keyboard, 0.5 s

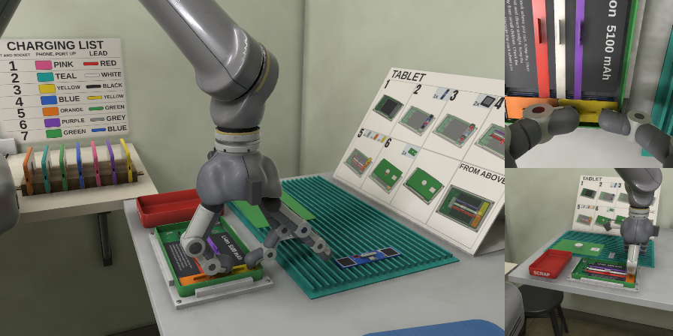R -20 325 540, 0 100 0, 93 0 38, 17, tips 0 -21 158, 30 123 159, 0 19 160, -30 124 157. Camera 1152, 0 31 95, 100 0 0

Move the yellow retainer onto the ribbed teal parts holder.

> f1 x10 thumb 0 4 0 middle 0 -7 0
